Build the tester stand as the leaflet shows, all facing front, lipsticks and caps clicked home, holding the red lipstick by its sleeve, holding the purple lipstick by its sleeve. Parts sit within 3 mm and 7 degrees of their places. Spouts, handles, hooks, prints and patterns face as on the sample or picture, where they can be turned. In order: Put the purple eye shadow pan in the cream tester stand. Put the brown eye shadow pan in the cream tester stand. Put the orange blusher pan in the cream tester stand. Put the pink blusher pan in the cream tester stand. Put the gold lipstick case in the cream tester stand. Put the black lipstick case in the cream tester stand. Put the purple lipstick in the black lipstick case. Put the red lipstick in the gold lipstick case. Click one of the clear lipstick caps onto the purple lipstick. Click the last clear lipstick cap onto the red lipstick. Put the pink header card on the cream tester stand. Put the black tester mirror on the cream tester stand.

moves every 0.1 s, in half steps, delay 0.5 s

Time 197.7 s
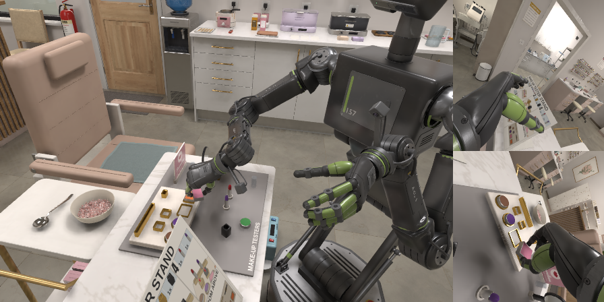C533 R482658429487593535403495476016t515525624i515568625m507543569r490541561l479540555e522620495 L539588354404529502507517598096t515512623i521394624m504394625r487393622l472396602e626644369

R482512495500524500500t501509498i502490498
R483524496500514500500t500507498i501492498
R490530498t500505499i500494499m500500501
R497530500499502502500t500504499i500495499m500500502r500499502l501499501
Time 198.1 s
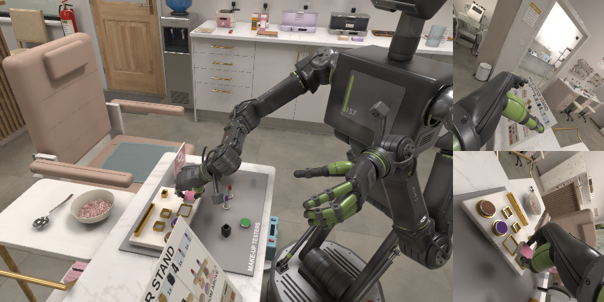C533 R476659426497593537400495503015t515526624i515567625m507544565r490542558l479541553e522618483 L539588354404529502507517598096t515512623i521394624m504394625r487393622l472396602e626644369

R502520501t500505499m500499503l501499502
Rr500499503
Rt500504499i501496499m500500503l500499502
Rr500500502
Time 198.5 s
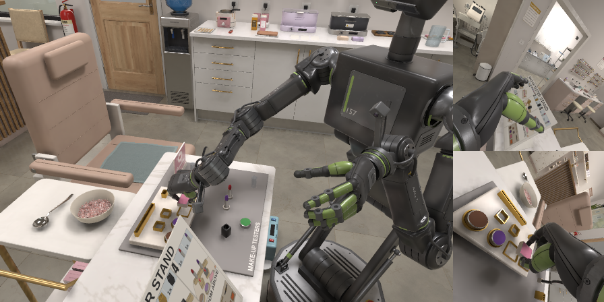C533 R472662425504593537403496522016t515526624i515568626m507545563r489543556l478542551e523617474 L539588354404529502507517598096t515512623i521394624m504394625r487393622l472396602e626644369

Rt500505499
Rt501508498i501492498
Rt501513497i501487497m500500498r500500498l501501499
R500498503t501514497i501486496m500500497r500501497l501501498
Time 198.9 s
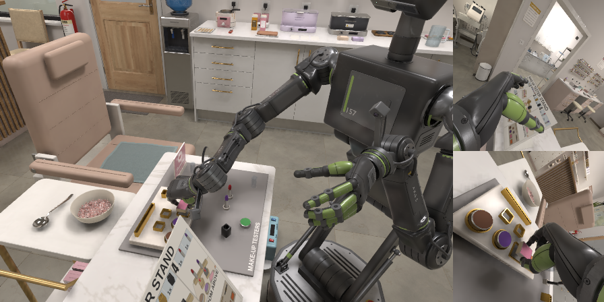C533 R471666425504593537403495523016t515525624i515568626m507544566r490542559l479541553e525618473 L539588354404529502508517598096t515512623i521394624m504394625r487393622l472396602e626644369

Rt501515497i502485496
Ri502486496m500500497r500501498l500501498
Rt501513497i502487497m500501498r500501498
Rt501511497i502489497
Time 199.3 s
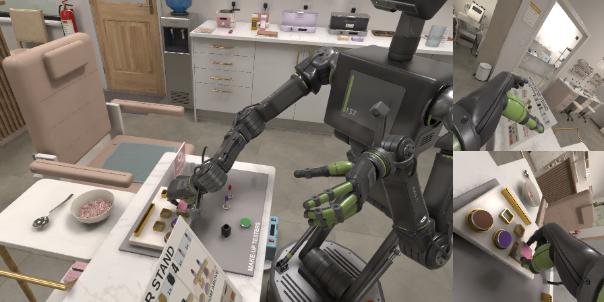C533 R471666425504593537403495523016t515525624i515568625m507544568r490542560l478540554e525618473 L539588354404529502508517598096t515512623i521394624m504394625r487393622l472396602e626644369

R504498501t501508498i501492498
R506500499498498499500t501507499i501493499
R506504499498496499500m500500501
R506506499t500509498i501491498
R506506499498498499500t500507498i501493498
